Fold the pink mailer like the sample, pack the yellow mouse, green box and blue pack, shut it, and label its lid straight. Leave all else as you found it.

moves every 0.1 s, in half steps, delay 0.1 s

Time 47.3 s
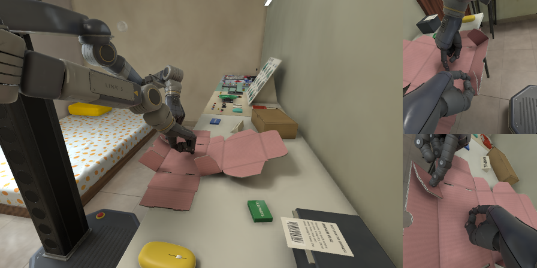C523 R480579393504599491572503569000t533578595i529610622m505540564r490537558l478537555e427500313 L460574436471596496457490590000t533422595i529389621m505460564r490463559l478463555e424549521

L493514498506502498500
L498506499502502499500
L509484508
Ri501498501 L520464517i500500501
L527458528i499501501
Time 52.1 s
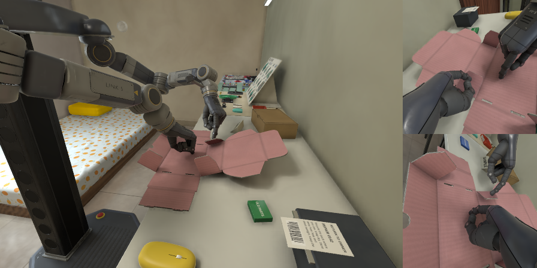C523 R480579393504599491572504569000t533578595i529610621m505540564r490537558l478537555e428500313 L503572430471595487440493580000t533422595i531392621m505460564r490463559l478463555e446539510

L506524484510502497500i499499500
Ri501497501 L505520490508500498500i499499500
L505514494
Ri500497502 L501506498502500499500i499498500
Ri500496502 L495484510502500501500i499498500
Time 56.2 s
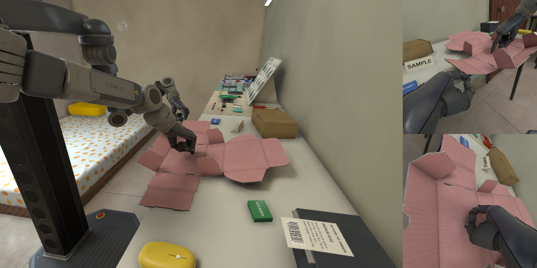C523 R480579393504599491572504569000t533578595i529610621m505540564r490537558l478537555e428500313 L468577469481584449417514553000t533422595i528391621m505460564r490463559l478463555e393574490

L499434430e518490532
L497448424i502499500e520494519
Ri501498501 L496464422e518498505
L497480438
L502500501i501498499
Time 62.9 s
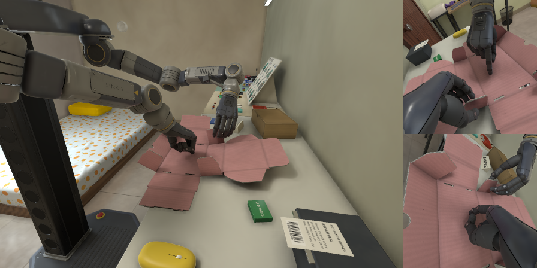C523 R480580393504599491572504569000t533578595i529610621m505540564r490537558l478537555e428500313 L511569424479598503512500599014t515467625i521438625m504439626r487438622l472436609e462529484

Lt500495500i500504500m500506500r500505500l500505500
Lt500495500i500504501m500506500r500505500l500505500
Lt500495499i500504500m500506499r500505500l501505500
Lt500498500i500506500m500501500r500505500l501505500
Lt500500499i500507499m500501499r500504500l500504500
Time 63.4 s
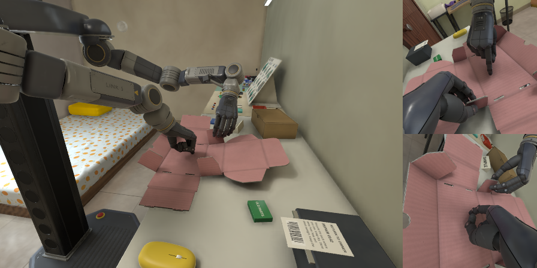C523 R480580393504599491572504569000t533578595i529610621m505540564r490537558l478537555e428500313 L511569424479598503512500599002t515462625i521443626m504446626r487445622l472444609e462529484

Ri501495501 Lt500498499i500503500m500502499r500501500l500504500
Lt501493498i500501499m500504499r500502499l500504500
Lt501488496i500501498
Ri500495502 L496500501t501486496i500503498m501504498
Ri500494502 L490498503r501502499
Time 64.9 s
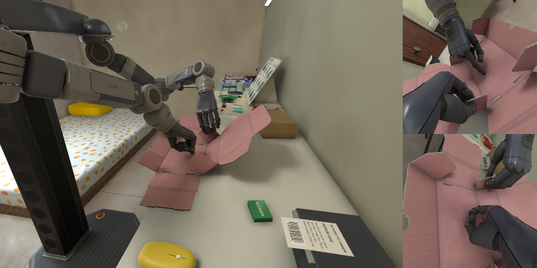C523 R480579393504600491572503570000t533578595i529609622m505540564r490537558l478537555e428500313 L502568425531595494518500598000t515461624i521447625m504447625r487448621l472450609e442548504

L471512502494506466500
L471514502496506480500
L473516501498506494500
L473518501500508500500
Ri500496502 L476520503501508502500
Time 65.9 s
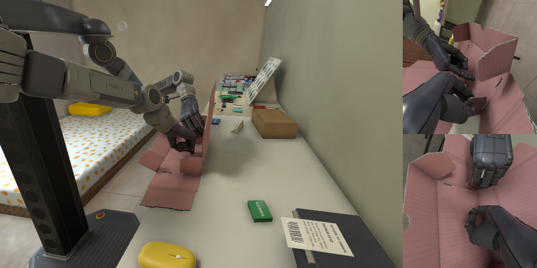C523 R480579393504599491572504570000t533578595i529610622m505540564r490537558l478537555e428500313 L493572426549586487525500597000t514460624i521446625m504448625r487449621l472450609e429558506

hold
R496508495495502506500 L500506500
R494492495503508510500
R491472496510514514500
R486456494518516513500
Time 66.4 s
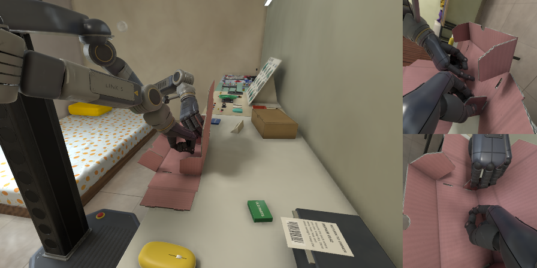C523 R480578393500600494574504567000t533578595i529607622m505540564r490537558l478537555e426499312 L493572426548587487525501597000t515460624i521445625m504447625r487449621l472450609e429558506

R480452489522516512500i500502499
R478452488524518512500i500503499e460492470
R475452486524518512500i500503499
R477452484524518512500
R477456479525518514500
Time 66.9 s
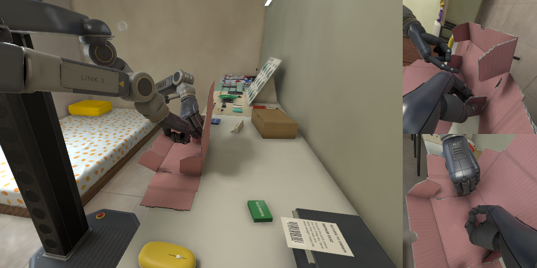C523 R474565391490598516584500554000t533578595i529609622m505540564r490537558l478537555e414498303 L493572426548587487525500597000t515460624i521445625m504447625r487449621l472450609e429558506

R480462474525518514500
R482466468525518514500
R487470462526518511500e438522474
R488472458526518511500
R489474455525518514500
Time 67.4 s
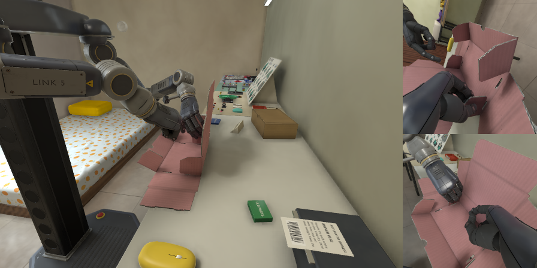C523 R470556384484591539591499540000t533578595i529609622m505540564r490537558l478537555e400502296 L493572426548587487525500597000t515460624i521445625m504447625r487449621l472450609e429558506

R492476459524516512500
R495486474514510506500
hold
Li500508497m500502500
hold
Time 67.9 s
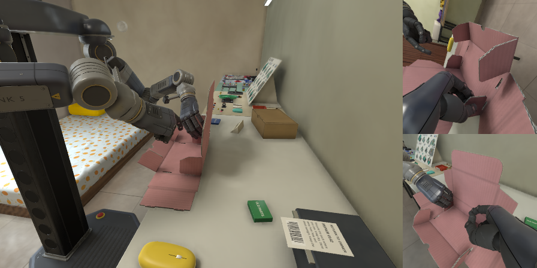C523 R468551376483582555596500530000t533578595i529609622m505540564r490537558l478537555e389508293 L493572426548587487525500597000t515460624i521445625m504447625r487449621l472450609e429558506

hold
hold
R499502498
hold
R500502500
hold
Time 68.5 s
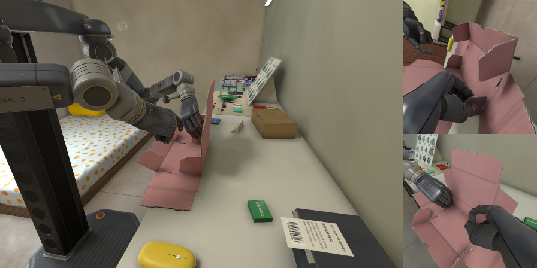C523 R468551376483582555596500530000t533578595i529609622m505540564r490537558l478537555e389509293 L493572426548587487525500597000t515460624i521445625m504447626r487449621l472450609e429558506

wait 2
Rt499499502
Rt498486514i496500501m500500501r500500501
Rt495462528i492498502m500501505
Rt489427528i490497502m501502507r500501505l501500501
Rt487431516i492496501m501501506l501500502
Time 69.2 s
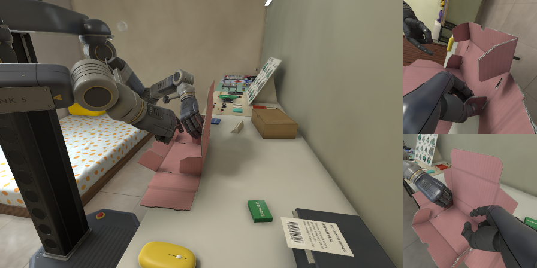C523 R468552376483582555596500530017t528542622i521608623m506541568r490538560l478537555e389509293 L493572426548587487525500597000t515460624i521445625m504447626r487449621l472450609e429558506

Rt487447502i494497501m501502505r500503506l501501504
Rt492473496m500502504
Rl500501502 Lt504490497
Rl500501501
hold
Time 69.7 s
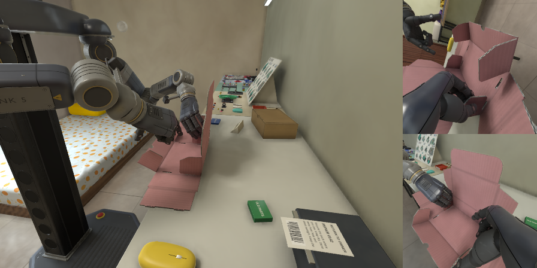C523 R468552376483582555596500530071t515488623i515605624m506544574r490540566l479539559e389509293 L493572426548587487525500597000t515459624i521445625m504447626r487449621l472450609e429558506

hold
R504504499512508507500t500504501i500490501 Lt504487495i499510496m500503498
R510508499525516514500t500511501 Lt505478490i499515494m500506497r501502500
R512510499531520514500t500508501i500492501 Lt506472487i499518492m501508497r501502499
R512510497531522514500t500506500e485542506 Lt505473487m501508497r501503499
R512508499529520515500t500502501i500496501e487536506 Lr500502499
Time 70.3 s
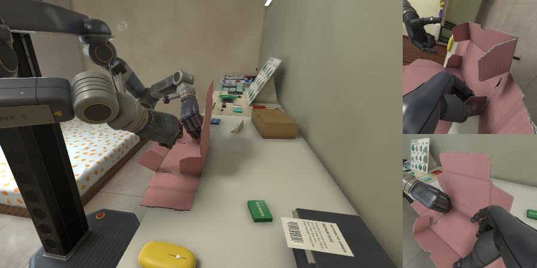C523 R470553376484569570598504519057t516497624i515595625m506544574r490541566l479539560e386518294 L494572426548587487525500597000t518459624i527446625m504448625r488450621l472450609e429558506

R514508498529520515500t499502500i499499500e488538508 Lt502471485
R514508498529520515500
R512508499529520513500i500501500
R512508499529520513500
R514508498529520515500 Lt502471486i492517492
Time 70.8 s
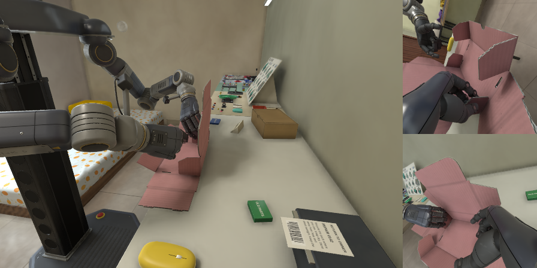C523 R475554376491545589599514502054t515499624i515594626m506544574r490541566l479539560e381529297 L493572426549586487525500597000t518460624i528448625m504449625r488449621l472450609e429558506

R514506498529520515500
R514506498529520515500
R516508498529520515500e489530513 Li502518492m501508496r501503499
R516512499527518513500
R515518500522516510500
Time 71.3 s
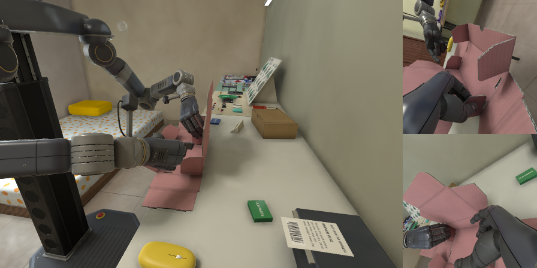C523 R480556376505518598595529490054t515499624i515594626m506544574r490541566l479539560e378538301 L493572425548587487525500597000t516458623i519445625m504448626r488450621l472450609e429558506

R512524499517512508500 Lt503474488i500519491
R508526498509506504500
R504526499
R502520501
R501512502 Lt503480491i503515493m500506497
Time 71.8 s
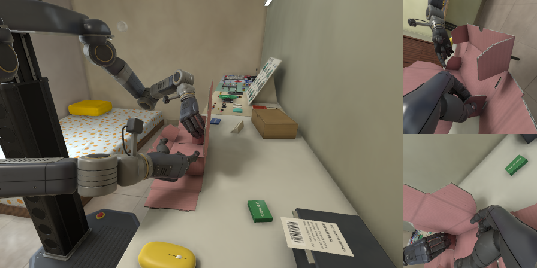C523 R483562375511508599593534487054t515499624i515594626m506544574r490541566l479539560e377545306 L493572426548587487525500597000t516458624i516446625m504448626r488450621l472450609e429558506

R499508502 Lt501493498i501505499m500502499r500501500
R498508501i498503499 Lt500501500i500499500m500499500r500499500l500499500
Ri497504499 Lt500502500i499498500m501498500r500498500l500497500
Lt500503500i499497500m501497500r500496500l500496500
Ri496506498 Lt500504500i499496500m500496500r500495500l500495500
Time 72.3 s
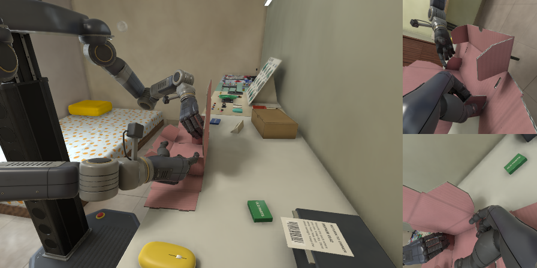C523 R483563376511508599593533487053t515499624i517591626m506544574r490541566l479539560e377546306 L493573426548587487525500597001t515460624i516443625m504446626r488449621l472448609e429558506

Lt500513500i500489500m500491500r500487500l500485500
R498506501i495506498 Lt500511500i501491500
Ri494506498 Li503494500m500493499r499491501
Ri494507498 Lm500496499r499495501l500495500
Ri493507498 Li503499500l500498500
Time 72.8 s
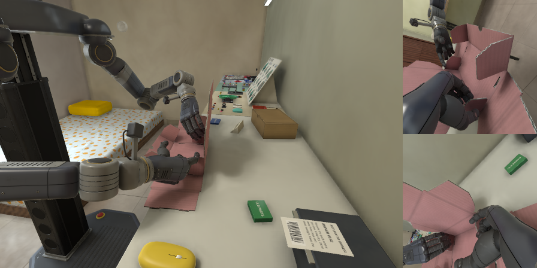C523 R483563376511508599594533487053t515499624i517592626m506544574r490541566l479539560e377547307 L493573426548587487525500597023t515472624i518434625m504436626r488435621l472433609e429558506

Li502500500r500499500
Ri493507498
L496484501
Ri493507498 L492448500
L476428496497498503500e527474513
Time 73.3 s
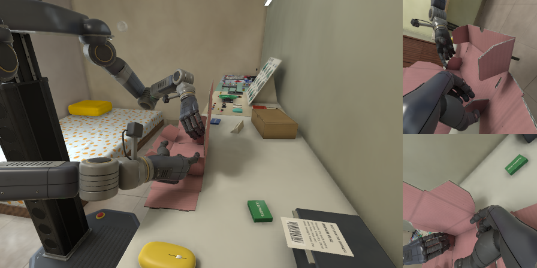C523 R483562376511508599594532487054t515499624i516593626m506544574r490541566l479539560e377547307 L493568426548587487525500597024t516473624i521434625m504434625r488433622l472431609e431556506

L448448484487494514500
Ri493507497 L424474476479488523500
L417482472476486526500
L417484472474486526500
Ri493508497 L416484470474488526500
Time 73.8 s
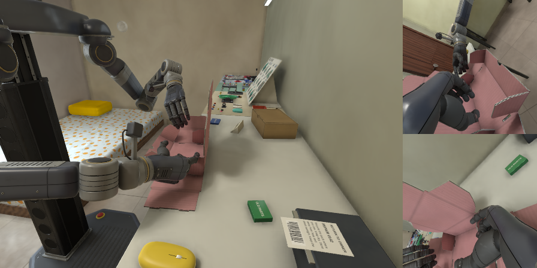C523 R483562376511508599594532487054t515499624i515593625m506544574r490541566l479539560e377547307 L473559420533591475513522597024t516473624i521434625m504434625r488433622l472431609e424562504

L414486469478488525500e437540470
L411496465481490522500e424542459
Ri493508497 L417504464485492515500e416544447
L437510470492496509500
R500510500500500506500i493509497 L458514479
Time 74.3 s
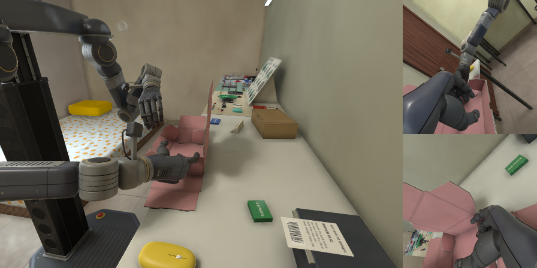C523 R482562376511508599594532487054t515499624i515594625m506544574r490541566l479539560e377547307 L451558410521591463500538593024t516473624i521434625m504434625r488433622l472431609e404573492

R500510500 L466516483
L466514483e450512464
L465516479e470498513
L459530472e499480577
L452542470500500500500e517468601
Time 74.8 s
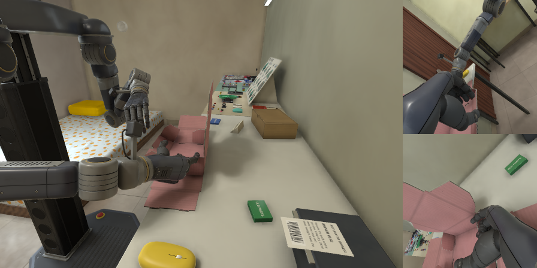C523 R482562375511508599594533487054t515499624i515594625m506544574r490541566l479539560e377547307 L441564404521591464500537593024t516473624i521434625m504433625r488433622l472431609e395574493

L458556468e524464591
L478580467e526464569
L500584471
L522560481
L532524489
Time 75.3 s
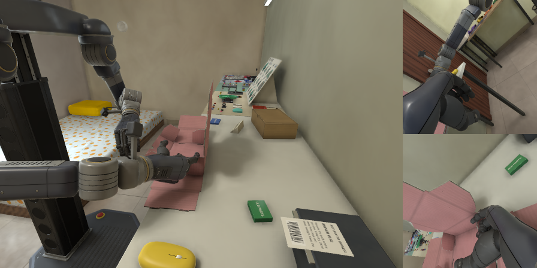C523 R483562376511508599594533487054t515499624i515594625m506544574r490541566l479539560e377547307 L438581397521591463500537593024t516473624i521434625m504433625r488433622l472431609e400568507

L531490493
L528474496
L530470497e496522451
L535476498e494524441
L539482497e494522437
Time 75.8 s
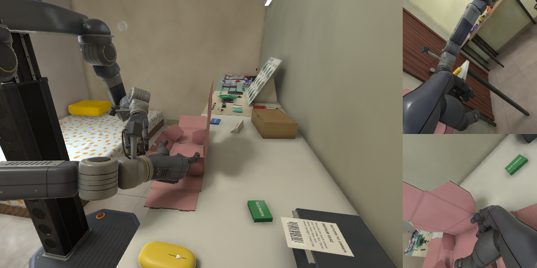C523 R482562376511508599594533487055t515499624i515594625m506544574r490541566l479539560e377547307 L446576395521591463500538593024t516473624i521434625m504433625r488433622l475432609e400573495

R500514500499500498500i493508498 L543488496l497499500e502518441
R498520501498500484500 L543496496l496498500
R498524501497500474500 L534500496l495498500
R496524501496500470500i494504498e478554554 L521500500e521496500
R496524501495500468500i494502498 Ll495498501
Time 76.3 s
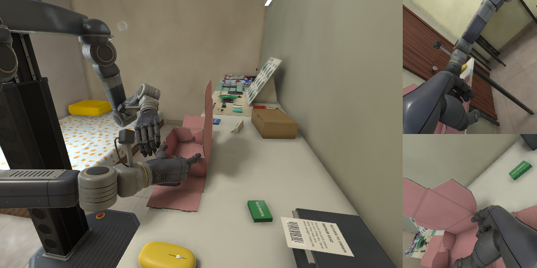C523 R482565376513507599598513486057t515499624i514600625m506544574r490541566l479539560e373557316 L455574394520591463500538593024t516473624i521434625m504433625r488433622l474432609e404574488

R498524501495500468500i495500498
R498520501497500476500i495499498 L493494512t499508500i500491500m500492500r500491500l496490501
R499516502497500488500t496503500i500496501 L479478535t499513500i500487500m500487500r500487500l497487500
R501512502t493505500i502493502m500500497r500500498l500501498 L476460553r500489500l498486499
Rt491504500r500500497 L488450560l502494499
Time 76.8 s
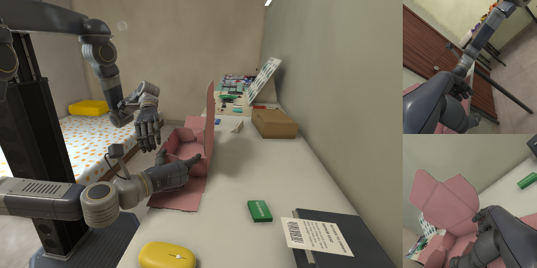C523 R482567376515507599599495486056t525500624i514598625m506544574r490541566l478539559e371565326 L452569401521590463500538592046t515483624i521422625m504422625r488422622l470418609e398575486

Ri501495501m500500497l501500498 L504448563r500498500l503499500
Rt490501500 L510448564l502502500
Rt490500500 L518454570501502504500
Ri499499500 L531466580501504510500l500501500
Rm500500501r500500501 L543474592500506515500
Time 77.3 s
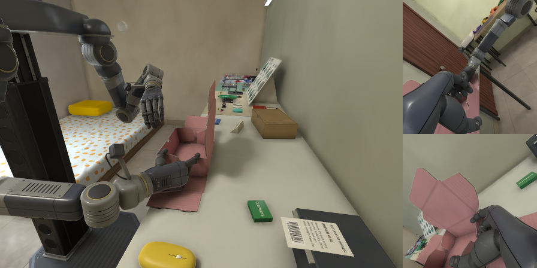C523 R482567376515507599599496485054t525500624i516595625m506544571r490540563l479539557e372565326 L456557419517591463500537593050t514486624i521421625m504421625r488420622l472418609e407570499

Rl500500501 L548476594500506515500
L548478594500506515500
Rm500500501 L547480593500506515500e534456553
Rt490500500i499499500 L549486592499506513500e531456549
Rr500500501 L553494591501504510500
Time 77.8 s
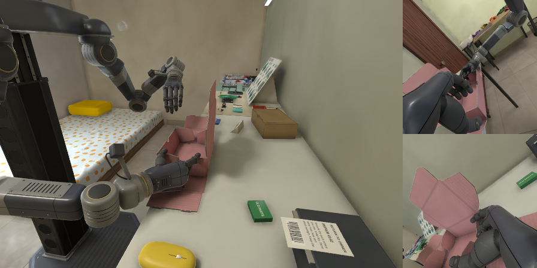C523 R482567376515507599599496485055t525500624i516596625m506544572r490540564l479539558e372565326 L469552445503593462501538593050t514486624i521421625m504421625r488420622l472418609e416559514

Rm500500501 L555502590502502508500
L556512588503502503500
L556528580504502501500
Rl500500501 L553548568e517478514
L543568548504502499500
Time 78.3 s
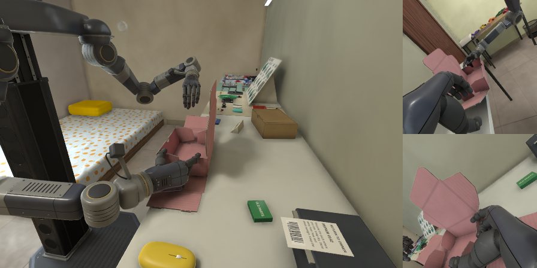C523 R482567376515507599599496485056t525499624i516596625m506544573r490540565l479539558e371565326 L485557468499593464501536593050t514486624i521421625m504421625r488420622l472418609e422552519

L529588523
L516580504504500499500
L504542499
L499510498
hold
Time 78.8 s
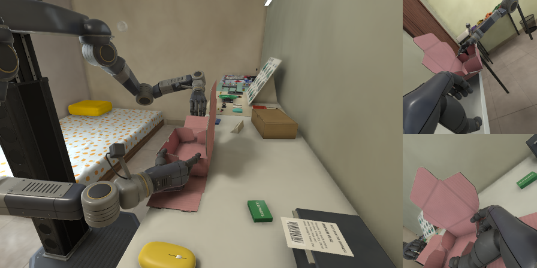C523 R482567376515507599599496486056t525498624i516596625m506544573r490540565l479539559e371565326 L489572471499594465502535594050t514486624i521421625m504421625r488420622l472418609e421554517

hold
R498508501
hold
R500508500499500496500
R502510499498500492500
R502510499497500490500
R504510499498500492500
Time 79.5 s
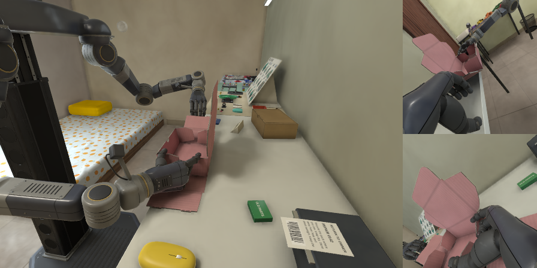C523 R483567376515507599599493485057t527498624i516596625m506544573r490540565l479539559e372566327 L489572471499594466502534594050t514486624i521421625m504421625r488420622l472418609e421554517

hold
hold
R498510501497500497500
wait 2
R502510499
R504508499
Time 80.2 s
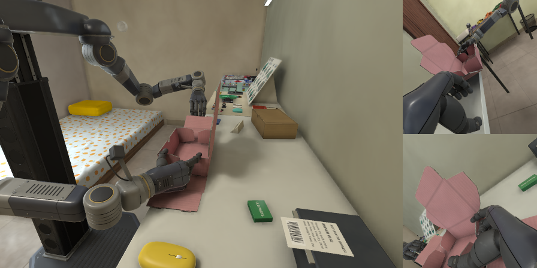C523 R483567376515507599599491485056t528499624i516596625m506544573r490540565l479539559e373566327 L489572471499594466502534594050t514486624i521421625m504421625r488420622l472418609e421554517

hold
R500510500
hold
hold
L506498469496504501500
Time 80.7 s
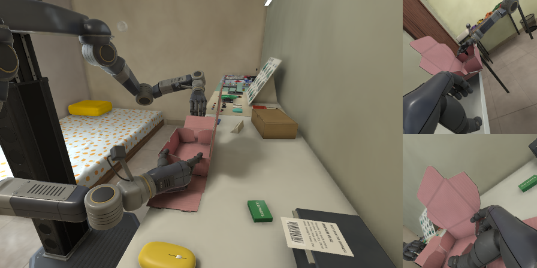C523 R484567376515507599599491485056t527499624i516596625m506544573r490540565l479539559e373566327 L489572471499594466502534594050t514486624i521421625m504421625r488420622l472418609e421554517

L511496438490508501500e525500485
L513496423488508501500e527500480
L512492426490506501500e527502478
L505478438494504500500e523498485
L499462454499502498500
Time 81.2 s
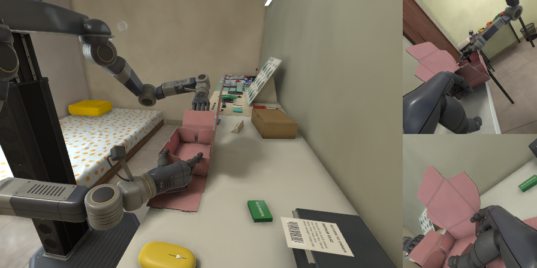C523 R484567376515507599599491485056t527499624i516596625m506544573r490540565l479539559e373566327 L492570453496591458507542590050t514486624i521421625m504421625r488420622l472418609e428554512

L497452459
L497454459502500499500
L497464453506500498500
L497474447508500500500m499500500
L494480441508500500500
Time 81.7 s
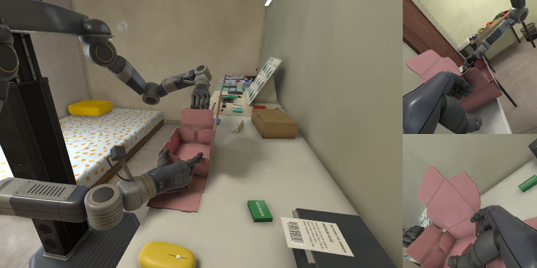C523 R484567376515507599599491485056t527499624i516596625m506544573r490540565l479539559e373566327 L491559441496593462508538592050t514486624i521421625m504421625r488420622l472418609e434551510

L496482441510500499500
L494492435518500499500e538476487
L493506431527500499500m500498500e544468485
L492522442532500497500m500497500e543468482
L492534459536500496500i501495501e538472481
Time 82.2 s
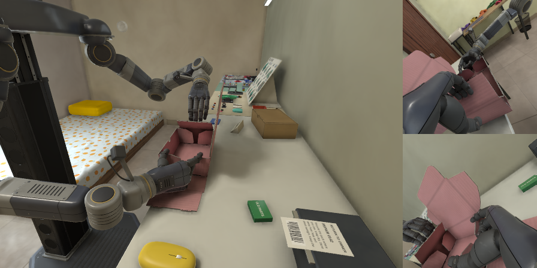C523 R484567376515507599599491485056t527499624i516596625m506544573r490540565l479539559e373566328 L490559425497598481508519598048t514486624i521424625m503421625r488420622l472418609e444545506

L494540479532500497500i501495501m501498501e527480486
L496540493524500497500t501496500i500503500m501503500r500504500l500505500e516488489
L499542502514500498500t501495501i500505500m500505501r500505500e499502498
L499546511i500506500m500504501r500505500l500505500
L501542516504500501500t500496500i500505500m500501501r500505500l500505500
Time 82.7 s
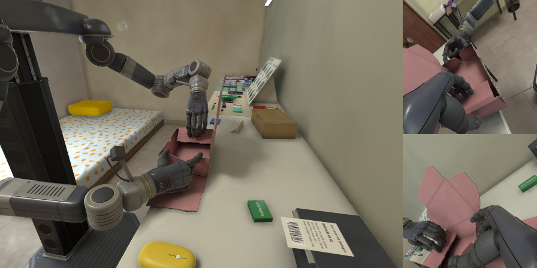C523 R484567375515506599599491485055t527500624i516596625m506544573r490540565l479539559e373566328 L489570424500600500508500600042t515482625i521426626m504424626r488425622l472423609e447543504

L501532516506500500500t500495500i500501500m500499500r500505500l500505500
L501522510508502500500i500499500r500505500l500505500
L501512504t500496500r500500499l500505500
L500506500506504498500t500495500r500499500l500505500
L500506500506504498500t500495500l500505500
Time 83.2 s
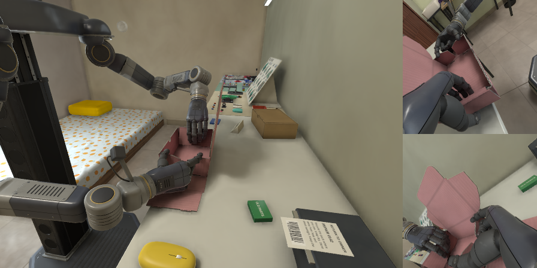C523 R484567375515507599599491485055t527500624i516596625m506544573r490540565l479539559e373566327 L489575426500600505510495599036t515476625i521427625m504423626r488428621l472431609e447543504

L502506499506504500500t500495500l500505500
L502506499t500495500l500505500
L499506498504502501500t499496500l500503500
L499506498504504499500t499496500l500499500
L500504500504502499500t500496499i500503500m500502500l500492500
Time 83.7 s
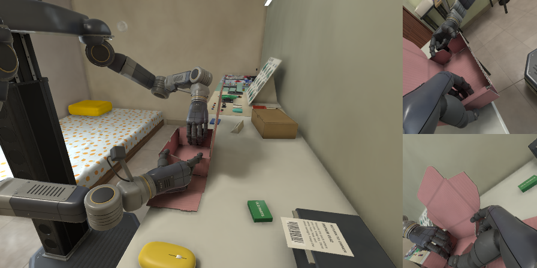C523 R484567375515507599599491485055t527500624i516596625m506544573r490540565l479539559e373566328 L490576425501600509513491599030t515470625i521426625m504423626r488428622l473436609e449542502

Lt501485495i500509499m500505499r500502500
Lt503475490i499515497m500508498r500504499
L499500498498500501500t503472488i499516496m500508498l500499500
L498498499488500501500t503473488i499514495m500507498r500504499l500502500
L498496501480500504500t503478491i500514496
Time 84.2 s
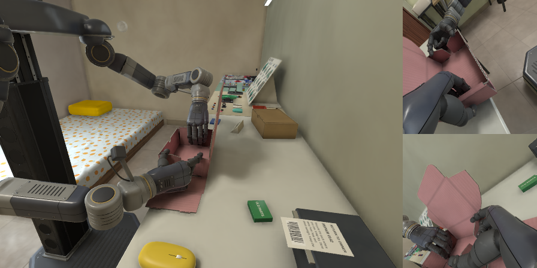C523 R484567375515507599599491485056t527499624i516596625m506544573r490540565l479539559e373566328 L490577426501600508513492599009t515457621i520435624m504432623r488432621l473429609e448543503

L498496501476502503500t503483492i500513496m500503499
L499496502476500503500t502485494m500503500r500502500l500502500
L497496503476500503500i499514496
L497498505476500503500m501503499
L499498504476500503500t502484493i500515495m501505499r500502500l500502500
